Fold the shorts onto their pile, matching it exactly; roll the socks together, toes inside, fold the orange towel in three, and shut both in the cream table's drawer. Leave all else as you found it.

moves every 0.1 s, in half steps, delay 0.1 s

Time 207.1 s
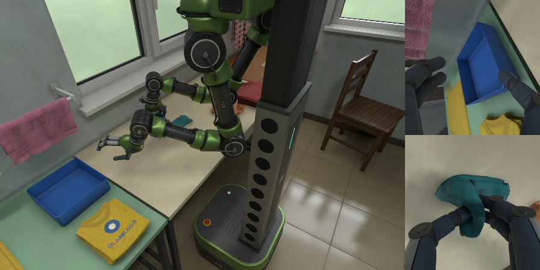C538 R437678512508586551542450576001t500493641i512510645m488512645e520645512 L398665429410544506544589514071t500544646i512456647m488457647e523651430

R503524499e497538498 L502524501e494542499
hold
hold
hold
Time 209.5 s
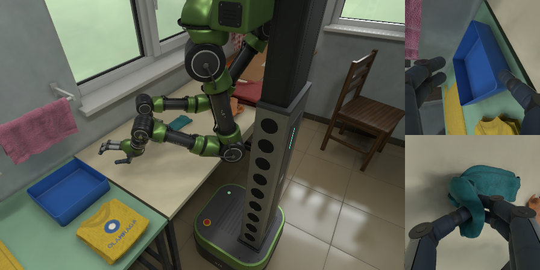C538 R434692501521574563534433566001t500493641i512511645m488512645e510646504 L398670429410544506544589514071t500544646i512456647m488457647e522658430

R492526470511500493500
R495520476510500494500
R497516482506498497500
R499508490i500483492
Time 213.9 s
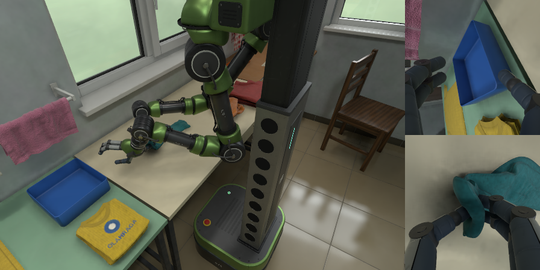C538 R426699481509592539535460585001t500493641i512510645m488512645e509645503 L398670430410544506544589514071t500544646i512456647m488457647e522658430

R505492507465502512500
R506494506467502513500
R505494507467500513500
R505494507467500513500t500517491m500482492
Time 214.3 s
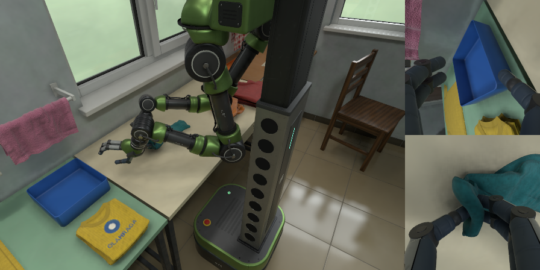C538 R426698482502598521538479590001t500492641i512510645m488512645e514649508 L398670430410544506544589514071t500544646i512456647m488457647e522658430

R505494507466500511500
R505496507466500511500
R504496509467500513500
R504498509467500513500
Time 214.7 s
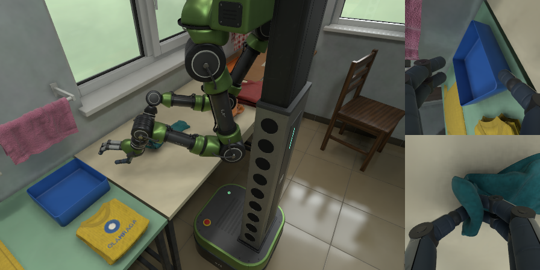C538 R426697482495600501539501592002t500492642i512510645m488511645e520653513 L398670430410544506544589514071t500544646i512456647m488457647e522658430

R507498508467500513500
R507496508467500513500
R506498510467500513500m500482492
R506500510465500512500
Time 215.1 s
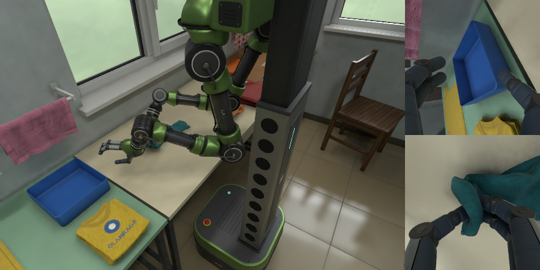C538 R427697483487597480538524590002t500492642i512510645m488511645e527655517 L398670430410544506544589514071t500544646i512456647m488457647e522658430

R506500510465500512500t500518490
R507500508467500513500
R506500510467500513500
R506502510467500513500
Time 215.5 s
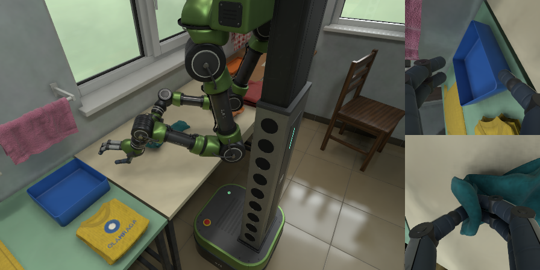C538 R427697485479589460535545582002t500492642i512510644m488511645e531657520 L398670430410544506544589514071t500544646i512456647m488457647e522658430

R507502511467498513500
R507502511467498513500
R507502511467500513500
R507504511467500513500i500484493
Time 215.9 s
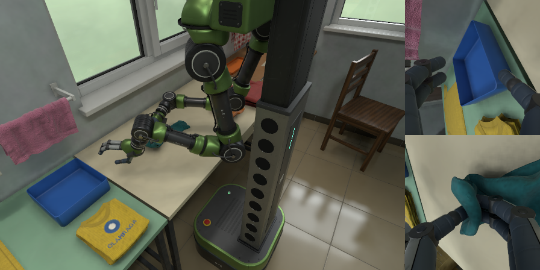C538 R428697486473577442530564571001t500492642i512509644m488511645e534658522 L399670430410544506544589514071t500544646i512456647m488457647e522658430

R507504511467500513500
R506504513468500512500
R505504512471500511500i500484493
R504502509476500509500t500519490
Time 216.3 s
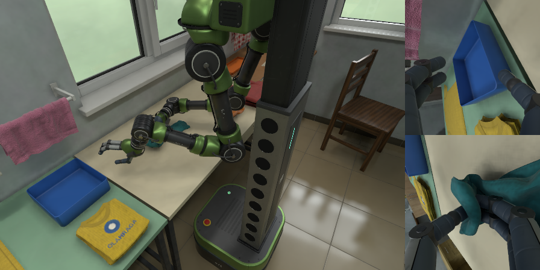C538 R429697488467561428524579556001t500491642i512509644m488511645e534658524 L399670430410544506544589514071t500544646i512456647m488457647e522658430

R503500506484500507500
R503500502491500504500
Ri500484493
hold
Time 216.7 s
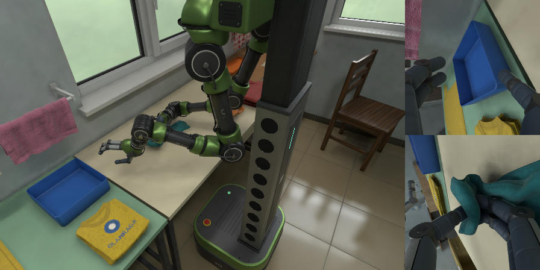C538 R429698489465551422520586547001t500491643i512509644m488510645e533657525 L398670430410544506544589514071t500544646i512456647m488457647e522658430

Rt500520489m500482492
hold
R502498501
hold
Rt500519490i500485493m500484492
Rt500516492i500487494m500486494
Rt500515493i500488495m500487494
R503498499t500511495i500492497m500490496
Rt500501500i500501500m500499499
R503496499t500494502i500506501m500505501
Rt500490502i500509501m500508501
R503494499t500490502i500509501m500508501
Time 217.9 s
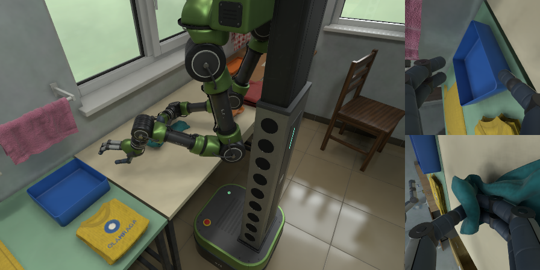C538 R429697489465550421520586546008t500488644i512512646m488513646e533657525 L399670430410544506544589514071t500544646i512456647m488457647e522658430

R503494499t500492501i500507501
R502494501m500504501
R502494501t500496500i500504500m500504500
R502494504t500498500
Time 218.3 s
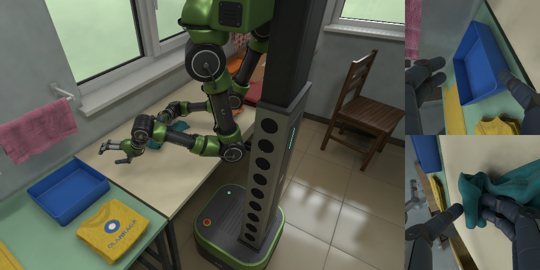C538 R429697489465550421520586546024t500479645i512519646m488519647e533657525 L399670430410544506544589514071t500544646i512456647m488457647e522658430

R503492506t500497500i500504500m500504500
R507490516
R512488523t500496500i500504500m500504500
R515488527
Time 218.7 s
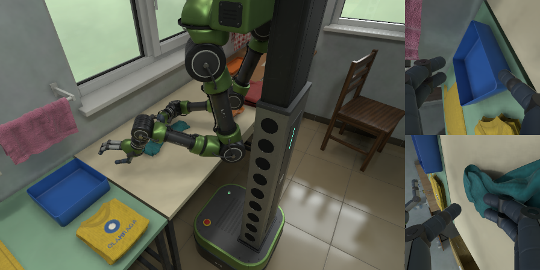C538 R430695490464550421520586546031t500476645i512523646m488523647e534658525 L398670430410544506544589514071t500544646i512456647m488457647e522658430

R515488527i500503500m500503500
R513486526
R513486526t500499500
R511484525i500501500m500501500
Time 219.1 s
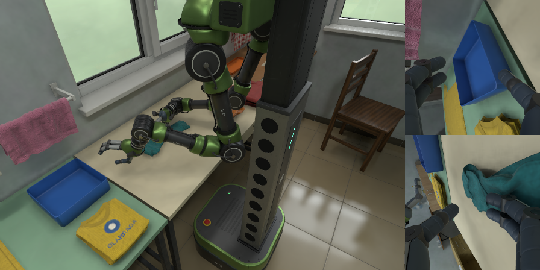C538 R432693495464550421520586546037t500473645i512526646m488526647e536658526 L399669430410544506544589514071t500544646i512456647m488457647e522658430

R510484522t500499500i500501500m500501500
R510482519t500499500
R511484518
R508486514
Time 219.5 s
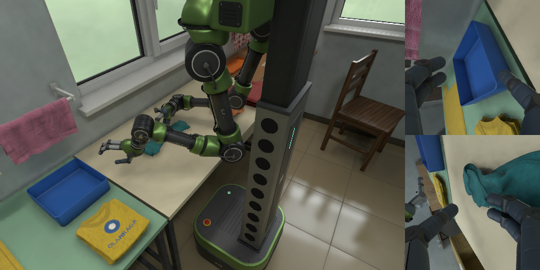C538 R433691500464550421520586546039t500472646i512527647m488527647e537658527 L399670430410544506544589514071t500544646i512456647m488457647e522658430

R506490510
hold
hold
R502498501
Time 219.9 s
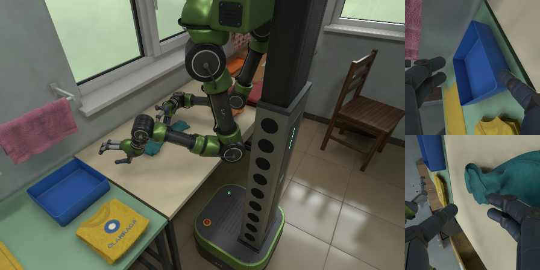C538 R434689502465550421520586546039t500471646i512527647m488527647e538659527 L399669430410544506544589514071t500544646i512456647m488457647e522658430

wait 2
R500496496505500499500t500499500i500501500m500502500
R499492490511500497500t500497500i500503500m500503500
R497490485518500492500
R493490480524502491500t500496500i500504500m500503500
